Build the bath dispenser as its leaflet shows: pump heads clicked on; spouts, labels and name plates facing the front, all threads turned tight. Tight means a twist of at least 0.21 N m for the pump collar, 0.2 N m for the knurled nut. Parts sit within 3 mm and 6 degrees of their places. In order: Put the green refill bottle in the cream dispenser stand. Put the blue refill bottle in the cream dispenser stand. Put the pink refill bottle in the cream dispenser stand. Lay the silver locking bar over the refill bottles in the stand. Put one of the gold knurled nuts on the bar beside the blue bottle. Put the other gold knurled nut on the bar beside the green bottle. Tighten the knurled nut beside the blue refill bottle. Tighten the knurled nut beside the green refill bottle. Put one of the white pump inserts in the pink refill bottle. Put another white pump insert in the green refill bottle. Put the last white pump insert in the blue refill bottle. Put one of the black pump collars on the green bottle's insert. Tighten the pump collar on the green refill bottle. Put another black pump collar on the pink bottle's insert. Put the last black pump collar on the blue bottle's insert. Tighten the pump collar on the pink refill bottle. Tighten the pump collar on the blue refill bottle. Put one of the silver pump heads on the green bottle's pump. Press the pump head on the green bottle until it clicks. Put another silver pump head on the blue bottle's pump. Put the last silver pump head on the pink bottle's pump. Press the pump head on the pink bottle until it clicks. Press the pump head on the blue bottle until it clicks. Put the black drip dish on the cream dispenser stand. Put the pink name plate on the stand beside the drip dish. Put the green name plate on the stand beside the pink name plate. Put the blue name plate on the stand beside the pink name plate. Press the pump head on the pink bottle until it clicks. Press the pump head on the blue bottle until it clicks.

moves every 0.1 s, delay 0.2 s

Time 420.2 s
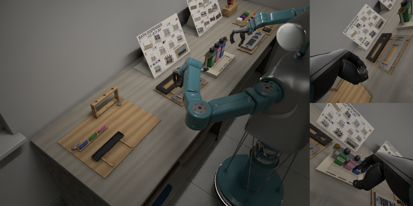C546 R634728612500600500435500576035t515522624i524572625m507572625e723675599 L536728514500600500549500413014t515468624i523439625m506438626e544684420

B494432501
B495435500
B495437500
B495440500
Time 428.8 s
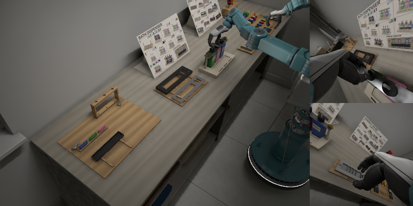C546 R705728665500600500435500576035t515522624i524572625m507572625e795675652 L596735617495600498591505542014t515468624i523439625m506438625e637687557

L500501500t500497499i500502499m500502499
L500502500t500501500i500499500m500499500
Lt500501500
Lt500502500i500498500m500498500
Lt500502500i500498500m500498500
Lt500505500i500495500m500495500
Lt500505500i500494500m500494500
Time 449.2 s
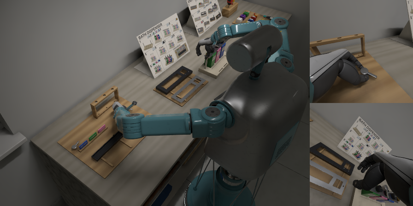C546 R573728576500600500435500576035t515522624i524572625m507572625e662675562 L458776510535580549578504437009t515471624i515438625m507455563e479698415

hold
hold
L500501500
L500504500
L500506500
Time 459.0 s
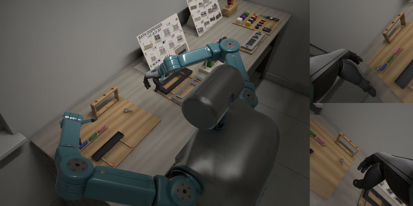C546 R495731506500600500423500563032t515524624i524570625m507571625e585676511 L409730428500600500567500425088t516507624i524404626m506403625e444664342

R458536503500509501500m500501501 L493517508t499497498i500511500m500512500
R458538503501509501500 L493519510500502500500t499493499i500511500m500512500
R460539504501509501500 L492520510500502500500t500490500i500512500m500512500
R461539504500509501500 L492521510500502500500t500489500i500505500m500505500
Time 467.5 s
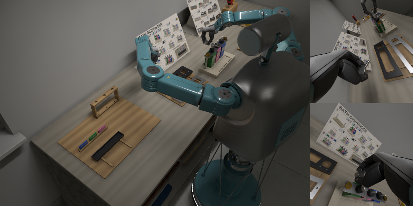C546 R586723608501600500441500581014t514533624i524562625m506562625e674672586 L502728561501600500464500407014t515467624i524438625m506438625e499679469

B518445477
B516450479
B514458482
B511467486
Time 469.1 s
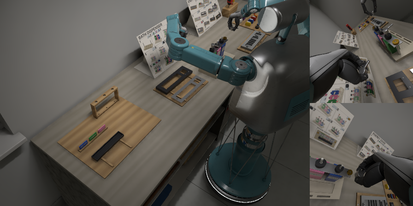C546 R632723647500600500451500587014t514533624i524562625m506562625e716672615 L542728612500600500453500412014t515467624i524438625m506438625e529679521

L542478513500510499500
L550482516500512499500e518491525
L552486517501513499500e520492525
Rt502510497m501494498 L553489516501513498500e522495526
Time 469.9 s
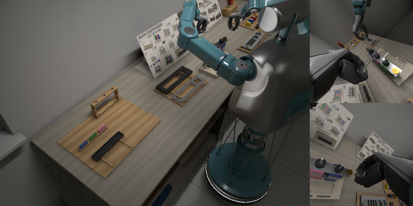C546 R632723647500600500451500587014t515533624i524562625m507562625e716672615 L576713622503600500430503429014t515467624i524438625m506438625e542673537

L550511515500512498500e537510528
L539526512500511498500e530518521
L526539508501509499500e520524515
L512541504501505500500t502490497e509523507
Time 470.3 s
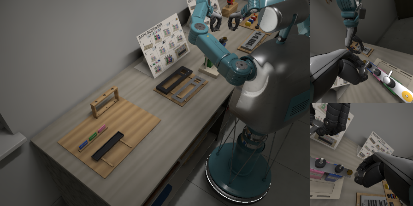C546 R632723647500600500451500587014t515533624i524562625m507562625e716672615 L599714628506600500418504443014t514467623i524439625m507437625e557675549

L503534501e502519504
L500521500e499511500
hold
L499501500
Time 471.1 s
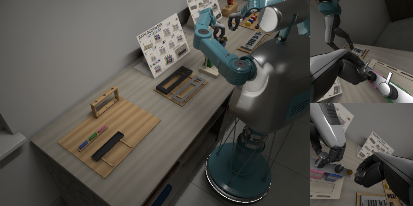C546 R632723647500600500451500587014t515533624i524562625m507562625e717672615 L606732631506600500414505450014t514467623i524439625m507437625e563685553

hold
hold
hold
hold
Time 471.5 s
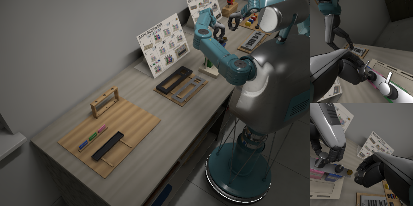C546 R632723647500600500451500587014t515533624i524562625m507562625e717672615 L606732631506600500414505450014t515467624i524439625m507438625e563685553

L500499499
hold
L499500500
hold
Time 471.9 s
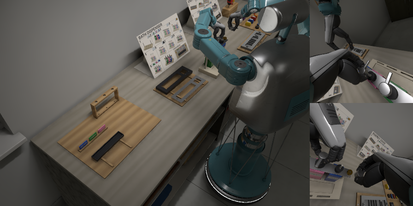C546 R632723647500600500451500587014t515533624i524562625m507562625e717672615 L606732630506600500414505450014t516467624i524439625m507438625e562685553

hold
hold
L500501499502501501500
L500503499
L500505500501500501500
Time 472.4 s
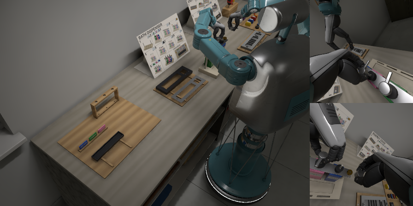C546 R632723647500600500451500587014t515533624i524562625m507562625e717672615 L605732630506600500414505450014t516467624i524439625m507438625e562685553

L500506500
L500506500
L500506500
L500505500
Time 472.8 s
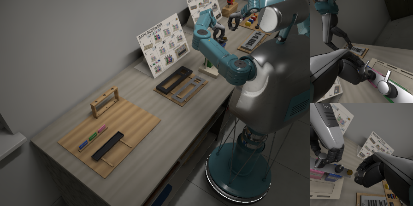C546 R632723647500600500451500587014t515533624i524562625m507562625e717672615 L606734630505600502413505451014t516467624i524439625m507438625e561686552

hold
L500500500
hold
hold
hold
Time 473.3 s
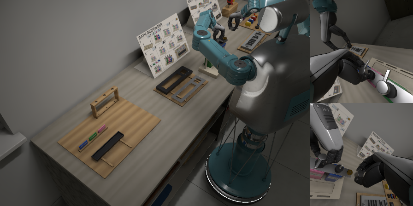C546 R632723647500600500451500587014t515533624i524562625m507562625e717672615 L605735630505600502413505451013t516467623i524439625m507438625e561686552

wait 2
Lt501492498i499506498
Ri499495499m499494497 Lt500496499i499503499m500502499
Lt500501500i500499500m500499500
hold
Lt500501500i500498500m500498500
Lt500502500i500498500m500498500
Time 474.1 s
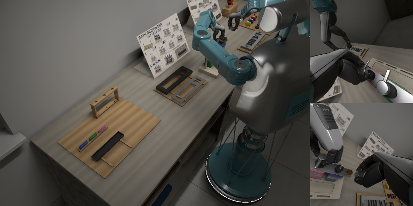C546 R632723647500600500451500587014t515533624i524562625m506561625e717672615 L606735630505600502413505451016t515468624i524438625m507437625e561686552

Lt500504500i500496500m500496500
Lt500507500i500494500m500494500
Lt500505500m500496500
hold
Lt500502500
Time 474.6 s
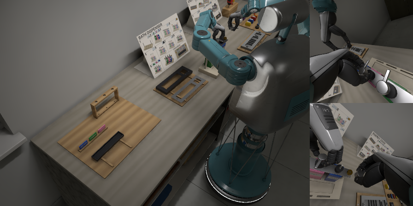C546 R632723647500600500451500587014t515533624i524562625m506561625e717672615 L606735630505600502413505451026t515473624i524433625m507432625e561687552

hold
L499499500t500501501
L499492499
L499483499500500501500
L493484495499500503500
L486492491499500504500
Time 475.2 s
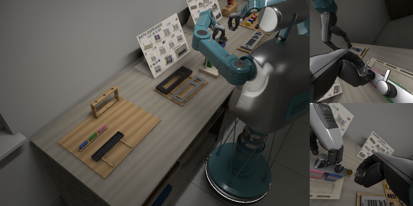C546 R632723647500600500451500587014t515533624i524562625m506561625e717672615 L605734630505600502413505451031t515476624i524431625m507431625e561686552

L486498492499500503500
hold
hold
hold
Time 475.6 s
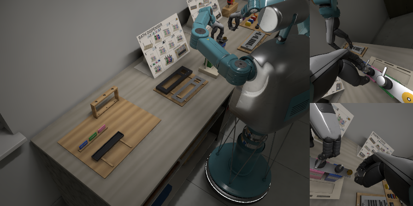C546 R632723647500600500451500587014t515533624i524562625m506561625e717672615 L601730627500600501413501451030t515476625i524431625m507431625e558683550

hold
hold
L500501500
L500504500
L500507500
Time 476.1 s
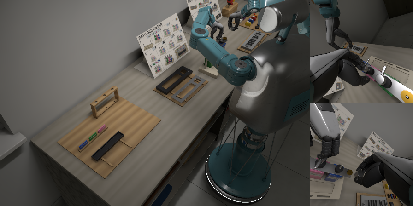C546 R632723647500600500451500587014t515533624i524562625m506561625e717672615 L601730627500600501413500451030t515476625i524431625m507431625e558682550

L499509500i500499500
L499511500m499499501
L499513500
L499515500i500497502m500497502
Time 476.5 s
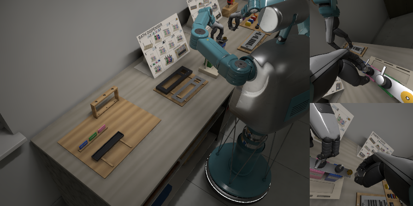C546 R632723647500600500451500587014t515533624i524562625m506561625e717672615 L601730627501600501413501451029t515476625i524432625m507432624e558683550

L498517500i500496502m500496502
L498518500498500502500i500495502m500495502
Li500494502m500494503
Li500493502m501493503
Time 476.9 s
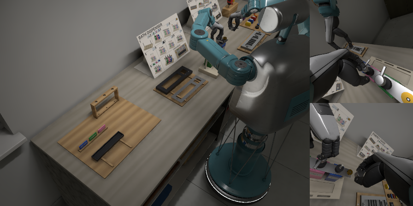C546 R632723647500600500451500587014t515533624i524562625m506561625e717672615 L601731627502600502413503451028t515476625i524434624m506434624e557684550

Li500492502
Lm501492503
L498519500i500491503m501491503
L498522500i500490503m501491503
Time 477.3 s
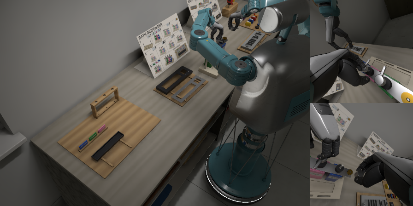C546 R632723647500600500451500587014t515533624i524562625m506561625e716672615 L601731627502600502413503450028t515476625i523434624m506433624e557684550

L498524500m501491503
Li501490502m501491503
L499524501i501489502m501491503
hold
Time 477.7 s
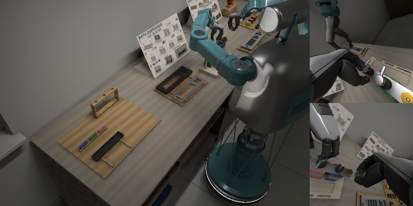C546 R632722647500600500451500587014t515533624i524562625m506561625e716672615 L601731627503600503413504450029t515476625i523433625m506432625e557685550

L500524501i501488502
L500524501i501488502m501490503
L500524501i501487502
hold
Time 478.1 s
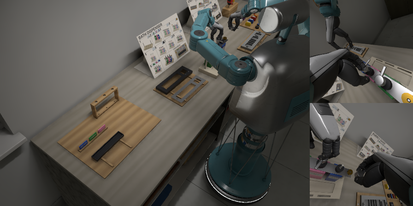C546 R632722647500600500451500587014t515533624i524562625m506561625e716672615 L601731628503600503413504450029t515476625i524433625m507431625e557685550

L500524501i501486502
Lm501489503
Li501485502
hold
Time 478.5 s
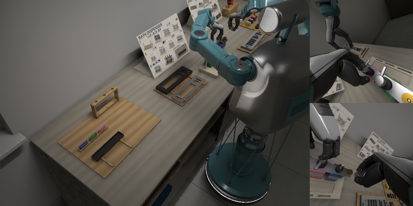C546 R632722646500600500451500587014t515533624i524562625m506561625e716672615 L601731628503600503413504450029t515476625i524433625m507431625e557685550

Li501484503m500489504
L501520501m500489504
L501508501m500488504
R498501503500502500500 L501493501i501484502
R492497500500508501500 L501474501498498503500
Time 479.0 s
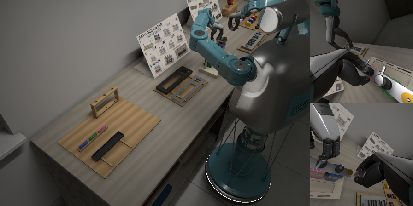C546 R632722647500600500451500587014t515533624i524562625m506561625e716672615 L601731627503600502413504450031t515476625i523431626m506430625e557685550

R487492497501514501500 L495459498499494502500i500504499m500501500e497471494
R483491494502517501500 L481466489500489501500i499512499m500508498
R482494495502518501500 L470483484500484500500i499512498m500510497
R482498496501517500500 L464497482500482499500
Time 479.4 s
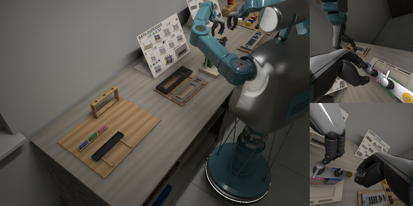C546 R628720647499600501464499593014t515533624i524562625m506561625e712670616 L600719627500600500416500445040t515476625i524420627m507421628e557678550

R483500496501517500500 L463503481500481500500i500503499
R484504496502517501500 L463505481500481500500e471493470
R486510496502517501500 L463507481500482500500e475491469
R490516498501517500500 L463509482500482500500
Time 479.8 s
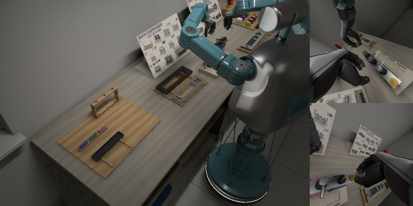C546 R620719645499600503489497599014t515533624i524562625m506561625e699668616 L584718619500600501434500425031t515476625i524430625m507430625e543673538

R495520499501514500500 L463510481499481500500
R498525499501508500500 L464511481499481500500
R500524500t500510497i499494498m500495498 L464512482500482500500
R500516500 L464512482500482500500
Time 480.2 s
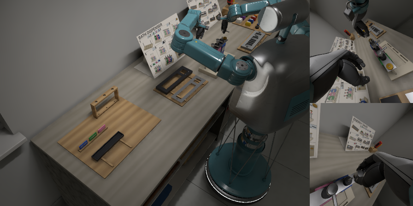C546 R617726644499600505511495599014t515533624i524562625m506561625e688670616 L568721611500600500457500410031t515476625i524430625m507430625e533670524

R500507500 L465512482500482500500e489497475
L469511484500484500500
L476509488500487500500
L487505494499493500500
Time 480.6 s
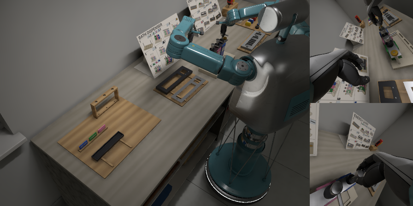C546 R617732644499600506512495599014t515533624i524562625m506561625e687673616 L553726604500600501482501402031t515476625i524430625m507430625e526670513

L496502498
hold
hold
L500500500
hold
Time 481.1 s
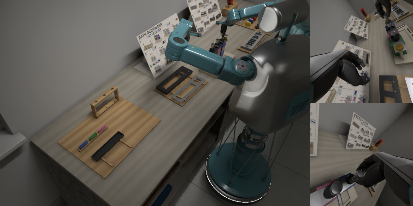C546 R617732644499600506512495599014t515533624i524562625m506561625e687673616 L548728602500600500491500400031t515476625i524430625m507430625e525670509

R500501500499499499500
R500502501499498498500
R499504501
R499505500
R500506500500500499500
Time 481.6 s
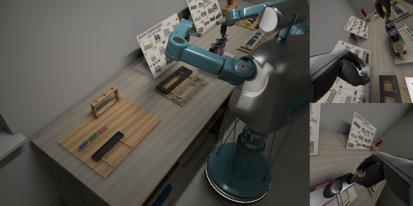C546 R617732644501600505510495599014t515533624i524562625m506561625e686673616 L548728602500600500491500400031t515476625i524430625m507430625e525670509

R500506500
R500506500
R500504500
hold
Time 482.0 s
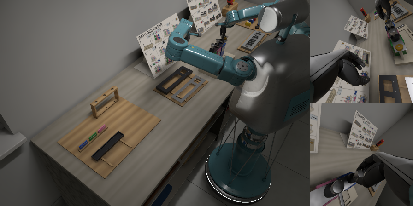C546 R617735644502600505510495599014t515533624i524562625m506561625e686675616 L548728602500600500491500400031t515476625i524430625m507430625e525670509

hold
Rt501508498i499496499m500496499
Rt500503500i500499500m500499500
Rt500499500i500501500m500501500
Rt500499500i500501500m500501500
Rt500498500i500502500m500502500
Rt500498500i500503500m500503500
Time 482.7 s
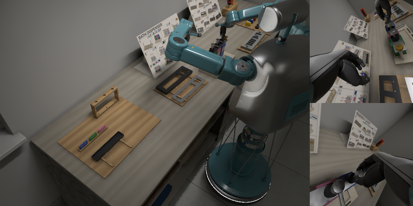C546 R617735644502600505510495599016t514531624i524562625m506562625e686675616 L548728601500600500491500400031t515476625i524430625m507430625e525670509

Rt500494500i500506500m500506500
Rm500506500
Rt501495500i500504500
hold
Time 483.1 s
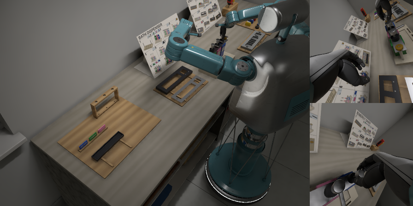C546 R617736644502600505510495599024t514527624i524567625m506567625e686675616 L548728602500600500491500400031t515476625i524430625m507430625e525670509

hold
hold
R500498500
R500488499
R500480497499500501500
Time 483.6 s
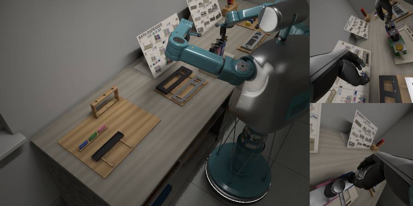C546 R617736644502600505510495599031t515524624i524569625m506570625e686675616 L548728602500600500491500400031t515476625i524430625m507430625e525670509

R498484489497500501500
R497494482496500501500
R498499486497500501500
hold
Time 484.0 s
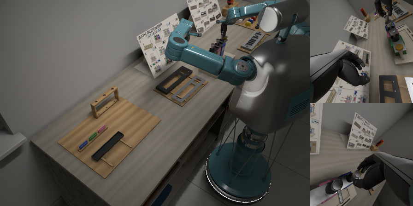C546 R616730641501600502510498599031t515524624i524569625m506570625e686672616 L548728602500600500491500400031t515476625i524430625m507430625e525670509

hold
hold
R500502500
R500505500
R500507500
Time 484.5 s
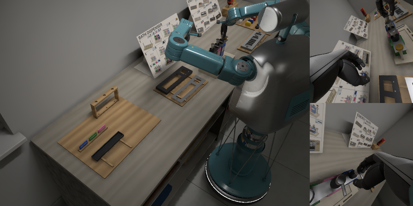C546 R616730638500600500510500599031t515524624i524569625m506570625e686672616 L548728602500600500491500400031t515476625i524430625m507430625e525670509

R500509499
R500511499
R500514499i500502501m500501501
R501516500
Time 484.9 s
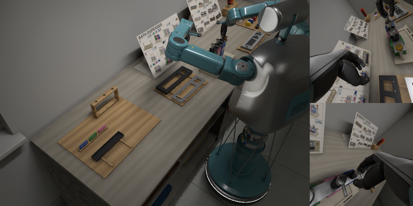C546 R616730638499600501510499599030t515524624i524568625m506569624e686673616 L548728601500600500491500400031t515476625i524430625m507430625e525670509

R501518499m500503502
R501518499i501505502
R501518499i501506502m501505503
Ri501507502
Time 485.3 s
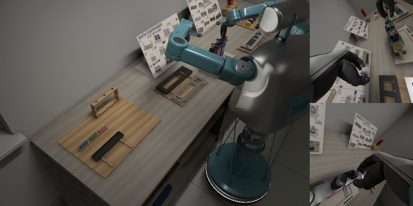C546 R615731639499600503511497599028t515524624i523566624m506567624e686673616 L548728601500600500491500400031t515476625i524430625m507430625e525670509

Ri501508502m501506503
hold
R501520499i501509503m501507504
R501523500i501509503m501507504
R501524500i501510503m501508504
Rm501508504
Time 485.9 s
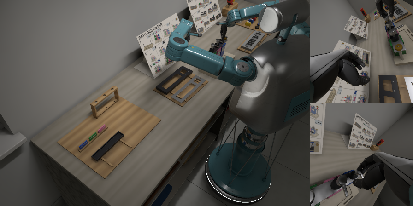C546 R615731638499600504511496599028t515524624i523567624m506567624e686673616 L548728601500600500491500400031t515476625i524430625m507430625e525670509

R502524501i502511502m501509504
R502524502
Ri502512502
R502524503m501510505
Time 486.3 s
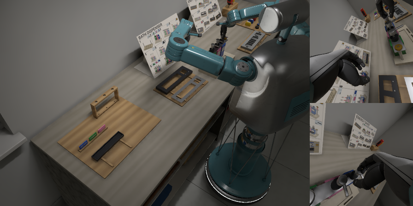C546 R615731638499600505511496599029t515524624i523567625m506568624e686673616 L548728601500600500491500400031t515476625i524430625m507430625e525670509

Ri502513502
Rm502511505
Ri502514502m502512505
R501523502
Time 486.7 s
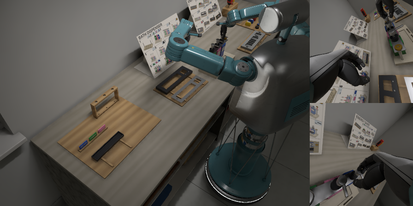C546 R616731639499600505511496599029t515524624i523567625m506568624e686673616 L548728601500600500491500400031t515476625i524430625m507430625e525670509

Ri503515501
Rm502513505
Rm502514505
R500516502i502515502
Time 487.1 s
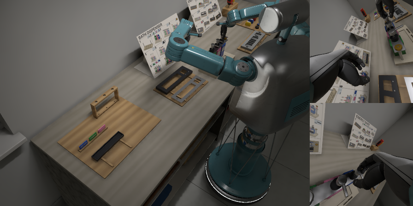C546 R616731639499600504511496599029t515524624i523568625m506568625e686673616 L548728601500600500491500400031t515476625i524430625m507430625e525670509

R500503502
R501490504496497500500m501514505
R501477505497494500500i500499500
R504472508498489500500i498490499m499499499
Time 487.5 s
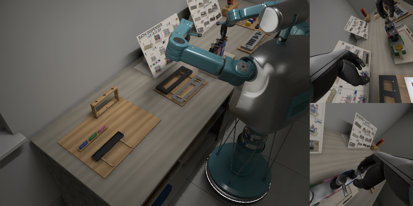C546 R616731639500600502511497599036t515524624i525579627m507571626e686673616 L548728601500600500491500400031t515476625i524430625m507430625e525671509

R507481515499485500500i498488498m499490496
R509493521500482500500m499489496
R510499524500481501500
R511501523500481501500i500498500
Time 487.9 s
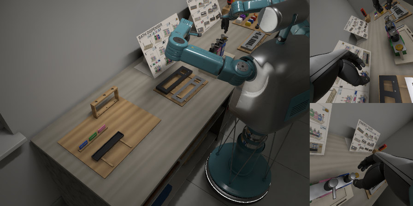C546 R617722643500600500496500600037t515524624i524574626m507577628e692669616 L548728601500600500491500400031t515476625i524430625m507430625e525670509

R511503522500482500500
R510504522500482500500m500499500
R509505522500482500500
R507504517500487500500
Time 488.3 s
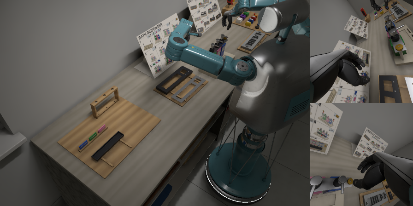C546 R622722652500600500468500595032t515524624i524570625m507571626e703671617 L548728601500600500491500400031t515476625i524430625m507430625e525670509

R504503508500494500500
R501501502
hold
R500500500500500500500
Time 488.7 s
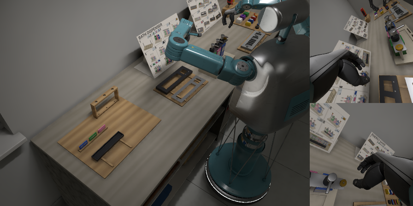C546 R625723659500600500451500587031t515524624i524569625m507570626e708674617 L548728602500600500491500400031t515476625i524430625m507430625e525670509

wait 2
B499503503
R500501500 B496512513
B491524527
B486536541
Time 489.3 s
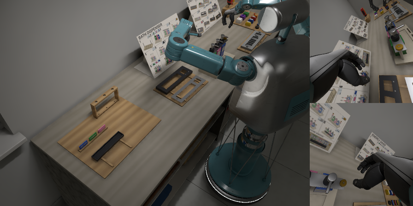C546 R625723659500600500451500587031t515524624i524569625m507570626e707674617 L548728601500600500491500400031t515476625i524430625m507430625e524670508

B482546552
B479552559
B477555562
B477556563
